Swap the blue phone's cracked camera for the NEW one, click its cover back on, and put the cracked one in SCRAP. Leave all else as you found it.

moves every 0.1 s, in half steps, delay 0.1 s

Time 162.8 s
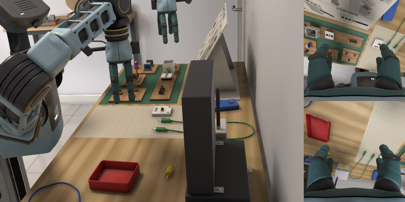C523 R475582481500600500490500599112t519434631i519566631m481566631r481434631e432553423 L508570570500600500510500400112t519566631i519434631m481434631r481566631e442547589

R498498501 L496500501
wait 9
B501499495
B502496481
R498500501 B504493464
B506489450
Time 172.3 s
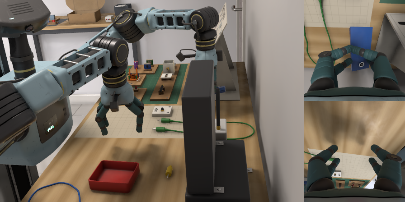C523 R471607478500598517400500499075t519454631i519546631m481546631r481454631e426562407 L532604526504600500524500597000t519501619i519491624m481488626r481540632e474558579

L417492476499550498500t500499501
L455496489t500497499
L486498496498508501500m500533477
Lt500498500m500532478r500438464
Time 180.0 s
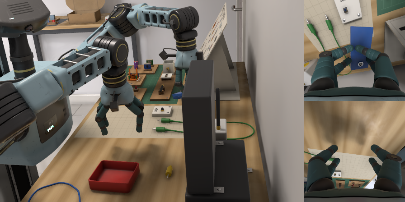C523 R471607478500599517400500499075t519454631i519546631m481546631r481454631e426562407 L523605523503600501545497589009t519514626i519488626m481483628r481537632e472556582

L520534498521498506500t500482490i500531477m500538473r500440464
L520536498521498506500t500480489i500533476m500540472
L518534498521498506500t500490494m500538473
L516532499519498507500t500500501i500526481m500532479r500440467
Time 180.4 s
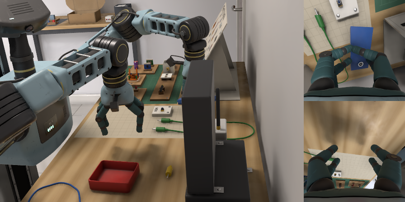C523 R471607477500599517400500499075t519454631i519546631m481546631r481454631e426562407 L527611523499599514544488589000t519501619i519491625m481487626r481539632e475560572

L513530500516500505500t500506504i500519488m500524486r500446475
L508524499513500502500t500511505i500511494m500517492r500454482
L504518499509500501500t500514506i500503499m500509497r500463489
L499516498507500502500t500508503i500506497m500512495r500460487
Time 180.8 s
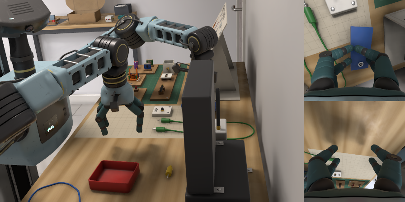C523 R471607477500598517400500499075t519454631i519546631m481546631r481454631e426562407 L529616523496597522544482588002t519509624i519491625m481486627r481539632e477563567

L498514501505500503500t500489495i500524484m500531481r500443471
L498510501504500501500t500481489i500531476m500538473r500440464
Lt500485492i500531477
Lt500495498i500529479m500535476
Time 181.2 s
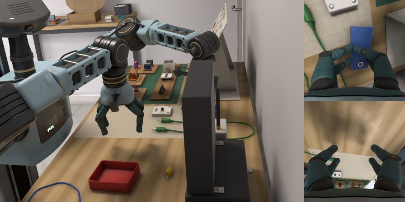C523 R471607477500598517400500499075t519454631i519546631m481546631r481454631e426562407 L529619523495597526544479587000t519501619i519491625m481487626r481539632e478564564

Lt500503503i500522486m500528483r500443471
Lt500508505i500515492m500521490r500450479
Lt500512505i500507497m500513495r500458486
Lt500514506i500498501m500504499r500468492
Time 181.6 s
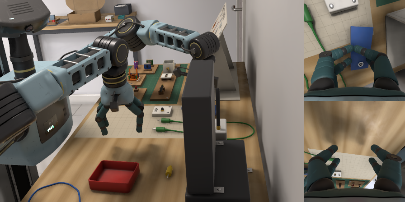C523 R471607477500598517400500499075t519454631i519546631m481546631r481454631e426562407 L529619523495597526544479587002t519509624i519491625m481486627r481539632e478564564

Lt500498499i500515492m500522489r500451480
Lt500482489i500531477m500538473r500440464
Lt500481489
Lt500490495i500532477
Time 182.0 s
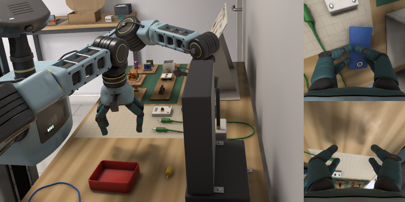C523 R471607477500598517400500499075t519454631i519546631m481546631r481454631e426562407 L529619523495597526544479587000t519501619i519491625m481487626r481539632e478564564

Lt500501502i500525482m500531480r500440468
Lt500505503i500521486m500527484r500444473
Lt500513506i500509495m500516493r500455483
Lt500528509i500484505m500491504r500481497
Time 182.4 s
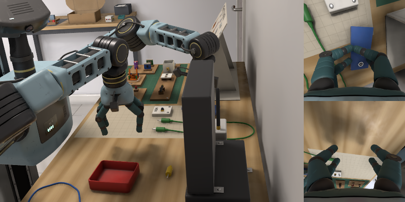C523 R471607477500598517400500499075t519454631i519546631m481546631r481454631e426562407 L529619523495597526544479587000t519504622i519491625m481487626r481539632e478564564

Lt500537508i500466506m500472505r500502499
Lt500529504i500464505m500471503r500508499
Li500472502m500476501r500512500
Li500489500m500489500r500507500
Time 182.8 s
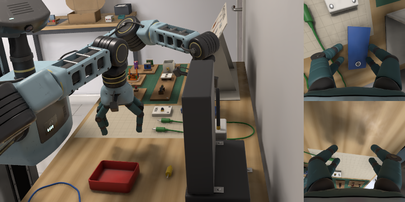C523 R471607477500598517400500499075t519454631i519546631m481546631r481454631e426562407 L529618523495597526544479587070t519543631i519457632m481460631r481542631e478564564

Lt500501500i500498499m500493499
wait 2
Li500501500m500496500
L498498501
L498496501
L498494501
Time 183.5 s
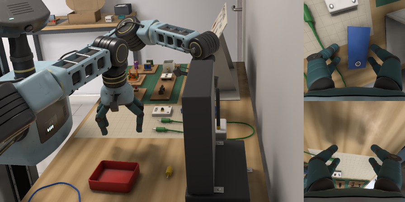C523 R471607477500598517400500499075t519454631i519546631m481546631r481454631e426562407 L529618523495597525544479587072t519544631i519456631m481455631r481544631e478564564

L497490503497500499500m500499500
L497486505496500499500m500502500
L498484507493500498500
L498482507491500499500
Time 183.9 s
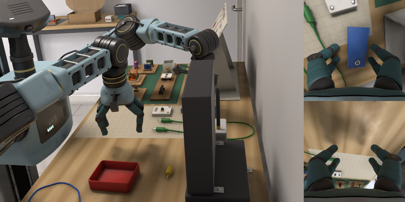C523 R471607477500598517400500499075t519454631i519546631m481546631r481454631e426562407 L529617523495597524544481588072t519544631i519456631m481454631r481544631e478564565

L496482508489500497500m500502500
L497484509489502497500m500501500
L497488509489502497500
L499492509489502497500
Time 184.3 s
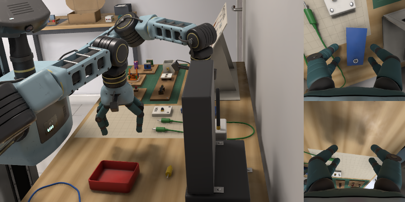C523 R471607477500598517400500499075t519454631i519546631m481546631r481454631e426562407 L529614524497599517545486588072t519544631i519456631m481455631r481544631e477562570

L499494509487502498500
L499496509487502498500
L497498511487502498500
L497498511489502497500
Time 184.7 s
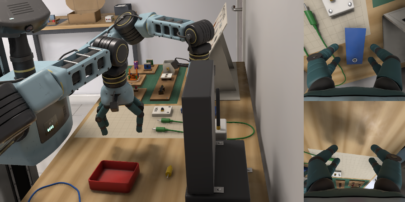C523 R471607477500598517400500499075t519454631i519546631m481546631r481454631e426562407 L529613526499600509545493589072t519544631i519456631m481455631r481544631e476561576

L497496509489502497500
L498496507489502499500
L499496509487502500500
hold
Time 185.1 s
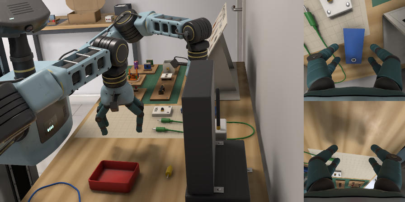C523 R471607478500598517400500499075t519454631i519546631m481546631r481454631e426562407 L529613527500600503546497589072t519544631i519456631m481455631r481544631e475561580

L499498504496500499500
hold
hold
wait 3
L501518496
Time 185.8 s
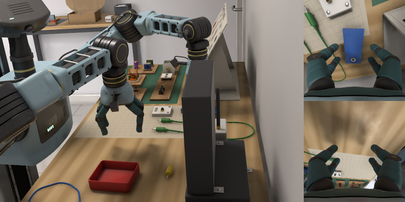C523 R471607478500598517400500499075t519454631i519546631m481546631r481454631e426562407 L529612527500600500547500588072t519544631i519456631m481455631r481544631e475561582

L504534492
L504542492
L503538495
L497524499
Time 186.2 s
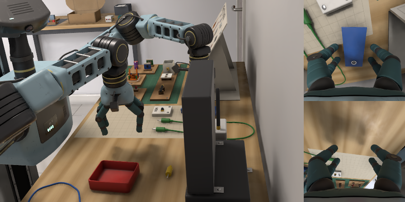C523 R471607477500598517400500499075t519454631i519546631m481546631r481454631e426562407 L530618526500600500547500588072t519544631i519456631m481455631r481544631e476563582

hold
hold
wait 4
Lt500495500i500505500m500505500r500496500
L500498500
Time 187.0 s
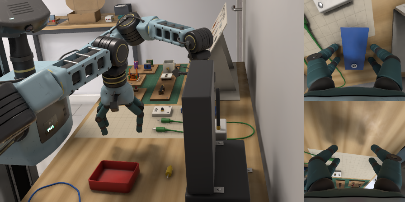C523 R471607478500598517400500499075t519454631i519546631m481546631r481454631e426562407 L530620526500600500547500588072t519544631i519456631m481456631r481544631e477564582

Lt500495500i500505500m500505500r500496500
Lt500495500i500505500m500505500r500496500
Lt500495500i500505500m500505500r500495500
Lt500495500i500505500m500505500
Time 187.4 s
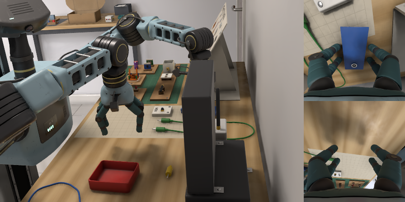C523 R471607478500598517400500499075t519454631i519546631m481546631r481454631e426562407 L530620526500600500547500588061t519538631i519461631m481461631r481540631e477564582

Lt500495500i500505500m500505500r500495500
Lt500495500i500505500m500505500r500495500
Lt500498500i500505500m500505500r500495500
Lt500501500i500499500m500500501r500495500
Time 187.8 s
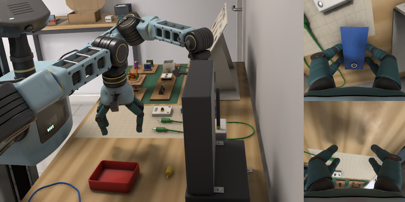C523 R471607478500598517400500499075t519454631i519546631m481546631r481454631e426562407 L530620526500600500547500588050t519533631i519466631m481466631r481534631e477564582

Lt500499500i500501500m500501500r500499500
Lt500483496i500524494m500524494r500477494
Lt500469489i500545481m500545480r500456481
Lt500460482i500556466m500556466r500445466
Lt500462482m500555466
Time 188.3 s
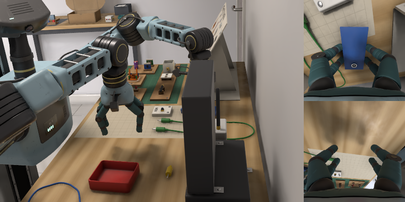C523 R471607478500598517400500499075t519454631i519546631m481546631r481454631e426562407 L530620526500600500547500588046t519530630i519468631m481468631r481530631e477564582

Lr500447467
Lt500463483
Li500555465
hold
L496496499500502500500
L491484499500504500500
L486468496499506498500
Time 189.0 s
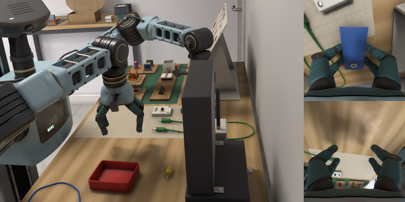C523 R471607478500598517400500499075t519454631i519546631m481546631r481454631e426562407 L530620526500600500547500588045t519530630i519468631m481468631r481530631e477564582

L473448494499512498500
L458436488499520496500
L440436483497530497500e477468514
L426442479497538497500
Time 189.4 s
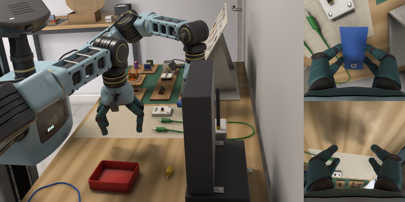C523 R471607478500598517400500499075t519454631i519546631m481546631r481454631e426562407 L525611524502600499555500584045t519530630i519468631m481468631r481530631e474559584

L411460476497546497500
L397476472495552497500
L387490469494558495500
L384496466492560496500
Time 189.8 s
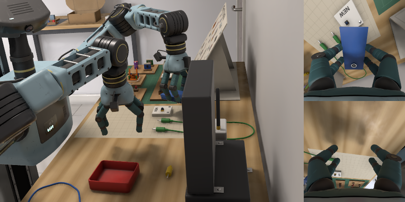C523 R471607477500598517400500499075t519454631i519546631m481546631r481454631e426562407 L509605519504600496576500565045t519530630i519468631m481468631r481530631e469556589

L382500466493562498500
L384502466493560498500
L392508469494556500500e494496508
R499500503 L401518473494550500500e497498503
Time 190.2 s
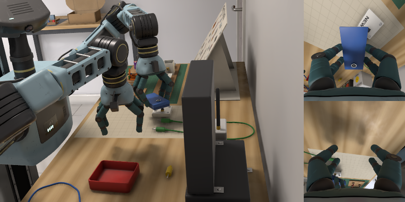C523 R471607478500598517400500499075t519454631i519546631m481546631r481454631e426562407 L489605513505599491595499533045t519530630i519468631m481468631r481530631e467555592

R499510515 L417530478494544502500e503504501
R499520530 L431542482494536502500
R500526540 L450546487496526501500
R499528544 L465546490496518501500
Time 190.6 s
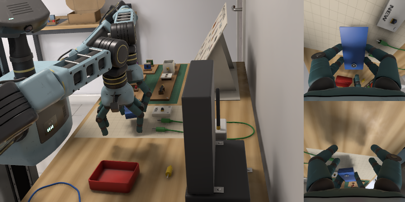C523 R471609481500599517400500499075t519454631i519546631m481546631r481454631e429562409 L475611509502599487600499508045t519530630i519468631m481468631r481530631e468556592

R499528542 L479540494
R498528539 L489532499
R498526532 L496520501
R498524526
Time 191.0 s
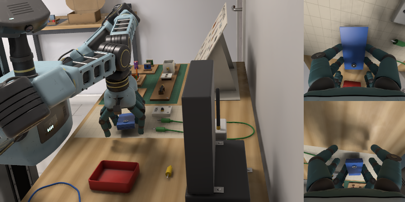C523 R471614487499599517400500499075t519454631i519546631m481546631r481454631e432561412 L471617508501599486600499502045t519530630i519468631m481468631r481530631e469557592

R497524518
R498522513
R498516507
hold
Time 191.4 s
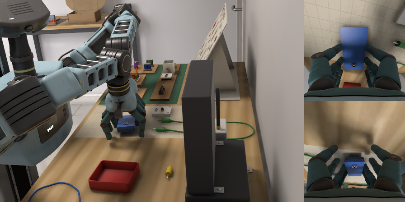C523 R471619491500599517400500499075t519454631i519546631m481546631r481454631e435562415 L471618508501599485600500502045t519530630i519468631m481468631r481530631e470557592

hold
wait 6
L500500500
hold
hold
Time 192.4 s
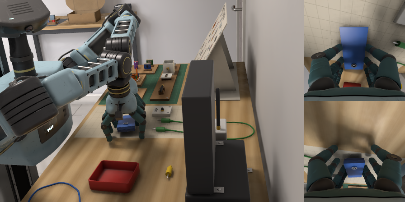C523 R471619491500598517400500499075t519454631i519546631m481546631r481454631e435562415 L471618508500599485600500502045t519530630i519468631m481468631r481530631e470558592

hold
Rm500493500r500508500
Rm500479500r500520500
Rr500519500
Rm500478497r500522497
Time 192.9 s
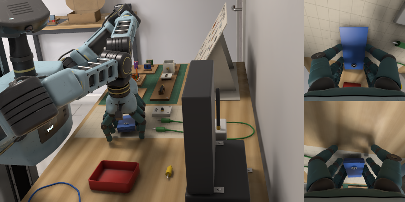C523 R471619491500598517400500499075t519454631i519546631m481534632r481465631e435562415 L471618508500599486600500502045t519530630i519468631m481468631r481530631e470558592

Rm500478495r500503500 Lt500464484m500555465
Rr500515500
Rr500516500
Rm500482496r500519499 L497498499
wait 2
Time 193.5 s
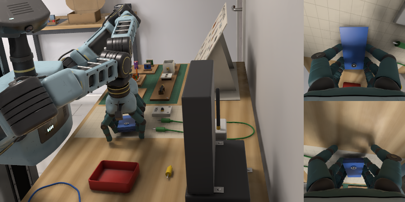C523 R471619491500598517400500499075t519454631i519546631m481530632r481467634e435562414 L472618508500599486600500502045t519530630i519468631m481468631r481530631e470558592

Rm500481495
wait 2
L498494501497500499500
L498490501494500500500
L498488501491502499500
L498486501491502499500
L498484501491500499500
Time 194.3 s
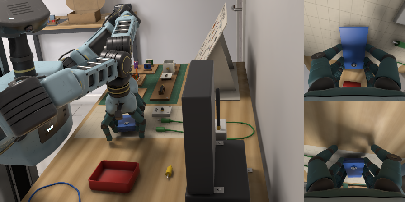C523 R471619491500598518400500499075t519454631i519546631m481529632r481467634e435562414 L472618508500599483600500502045t519530630i519468631m481468631r481530631e469558594

L496484501491500499500
L496488501491500499500
L498488501492500501500
hold
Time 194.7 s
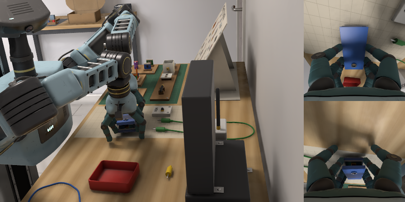C523 R471619491500599517400500499075t519454631i519546631m481529632r481466634e435562414 L471615508501597478600499502045t519530630i519468631m481468631r481530631e468559597

L497496499
hold
hold
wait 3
L498492520506502500500
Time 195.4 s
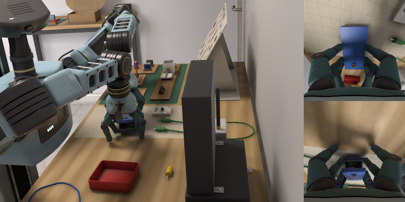C523 R471619491500599517400500499075t519454631i519546631m481529632r481466634e435562414 L472614508501597476600500502045t519530630i519468631m481468631r481530631e468559597

L499484542515502500500
R499500503492500501500 L502480565519500500500
R499500503483500499500 L507482575519500500500
R499500504477500499500 L518486589516500499500
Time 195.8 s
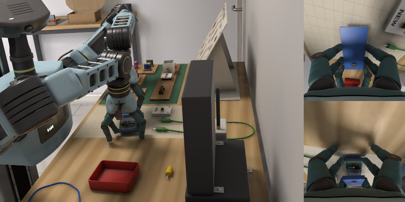C523 R471620491500599513400500498075t519454631i519546631m481529632r481466634e436561416 L472611517500599485600500502045t519530630i519468631m481468631r481530631e466559602

R499502504477500499500 L527492598513500500500e472524564
R497502505477500499500 L531494605511500501500e466532570
R497502503477500499500 L535496609511500501500
R497502503475500500500 L535496611510500499500
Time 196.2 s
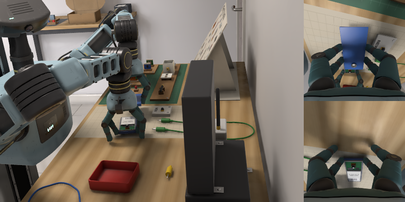C523 R471620492500600499400500499075t519454631i519546631m481529632r481466634e439557424 L478610536500600491600500501045t519530630i519468631m481468631r481530631e460565614

R499502503477500499500 L537496610510500499500
L535496611510500499500
R497500499492500501500 L537496610511500501500
L537498610511500501500
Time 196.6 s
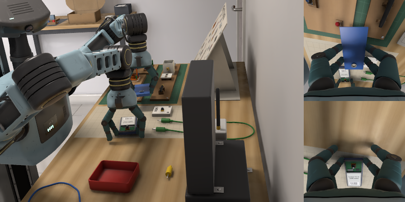C523 R471620492501599488400501499075t519454631i519546631m481529632r481466634e440555429 L483610553501600495600499501045t519530630i519468631m481468631r481530631e455572622

L535498602
L522498571508500499500
R497502499500500500500 L509498535
hold
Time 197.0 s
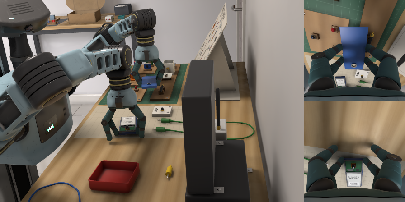C523 R471620492501599488400500498075t519454631i519546631m481529632r481466634e440555429 L489609569500600499600500501045t519530630i519468631m481468631r481530631e449580629

hold
hold
Rt500503497i500496496m500504499r500499498
Rt500503500i500495500m500509499r500496497
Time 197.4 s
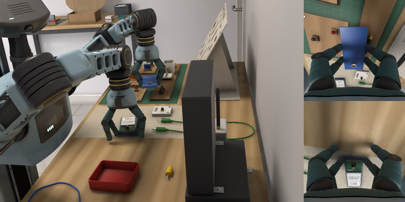C523 R471620492501599488400501498074t519455631i519545631m481530632r481466634e440555429 L489609570500600500600500501045t519530630i519468631m481468631r481530631e449580629

Rt500512500i500481499m500494498r500511496 Lt500464485m500555464
Rt500522498i500468496m500477492r500525491
R498496501i500473495m500478489r500523488
R498486507502500499500t500508499i500487497m500483491r500517491
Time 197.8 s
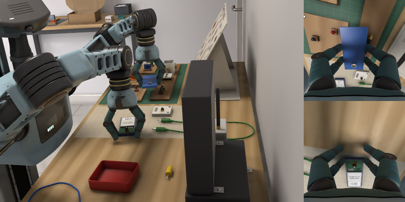C523 R471620492500599488400500498035t519472630i519523629m481530630r481470630e440555429 L489609570500600500600500501045t519530630i519468631m481468631r481530631e449580629

R499476515506498500500t500497501i500503501m500490494r500511494
R496472528511498501500t500481499i500527501m500515500r500485500
R496476541513498500500i500526500m500517500r500483500e503494516
R497480549515500501500m500517500r500483500e506494519
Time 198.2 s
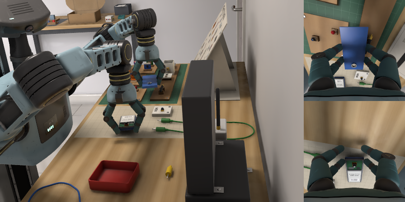C523 R471616497500600493400500497056t519462628i519534629m481538627r481462627e440555431 L489609570500600500600500501045t519530630i519468631m481468631r481530631e449580629

R499484549515500500500m500505500r500495500
R496490535513498500500m500499500r500501500
Rr500503500
Rm500498500
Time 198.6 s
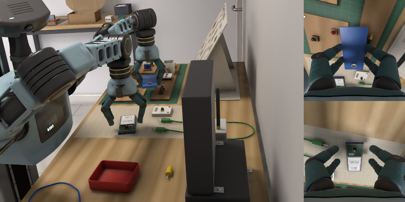C523 R471614504500600499400500497068t519458628i519542627m481544627r481456627e441554433 L489609570500600500600500501045t519530630i519468631m481468631r481530631e449580629

hold
Rm500499500
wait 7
R499500496
hold
hold
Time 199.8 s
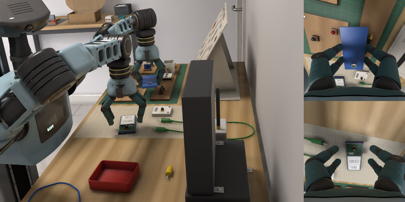C523 R471614504500600500400500497068t519458628i519542627m481542627r481457627e441554433 L489609570500600500600500501045t519530630i519468631m481468631r481530631e449580629

R497498499
hold
Rt500503495i500495492m500494492r500506492
R498502501t500515484i500485484m500485484r500515484
R499506503500502500500
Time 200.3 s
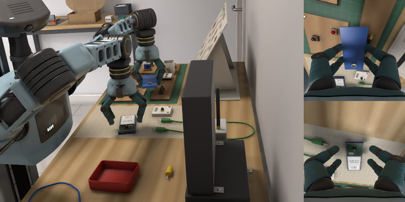C523 R471614504500600500400500497056t519464622i519536621m481536621r481464621e441554433 L489609570500600500600500501045t519530630i519468631m481468631r481530631e449580629

R497508505t500510488i500490489m500490489r500510489
R497508505t500508494i500492494m500492494r500509494
R497508505t500509497i500492497m500491497r500509497
R497508505t500510499i500491498m500490498r500510498
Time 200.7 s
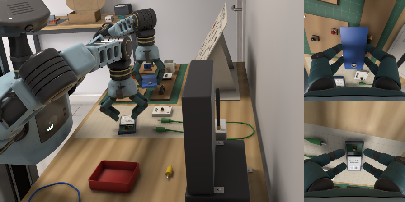C523 R471616505500600500400500497029t519478609i519523610m481523610r481477610e442555434 L489609570500600500600500501045t519530630i519468631m481468631r481530631e449580629

R497508505502500499500t500505500i500494499m500494499r500506499
R497508505t500504500i500494499m500495499r500505499
R497508505t500503498i500494497m500495497r500505497
R497508505t500501500i500498500m500498500r500502500
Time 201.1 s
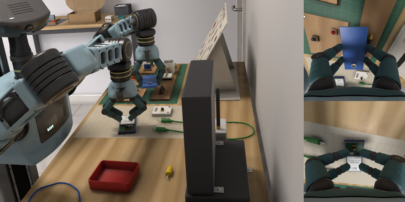C523 R471617506500600501400500497017t519484609i519517609m481517609r481483609e442555435 L489609570500600500600500501045t519530630i519468631m481468631r481530631e449580629

R497508505500502500500t500503499i500496498m500495498r500505498
R497506505t500500501i500500501m500500501r500500501
R497506505i500501501r500499501
R497508505502500499500
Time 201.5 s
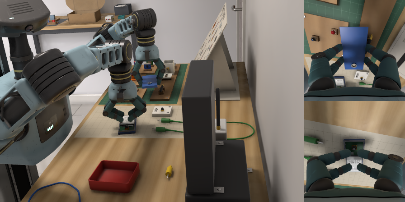C523 R471619507500600500400500498012t519486609i519514608m481514608r481486608e443555436 L489609570500600500600500501045t519530630i519468631m481468631r481530631e449580629

R497508505
R497508505
R497508505
R497508505
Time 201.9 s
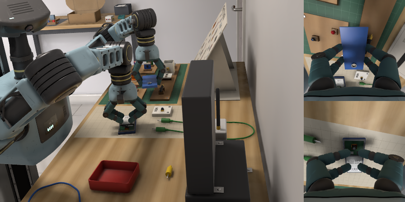C523 R471621508500600501400500498014t519485609i519515609m481515609r481485609e444556436 L489609570500600500600500501045t519530630i519468631m481468631r481530631e449580629

R499510503 Lt500464486i500555464
R499512503502502499500
R498514501
R497514499
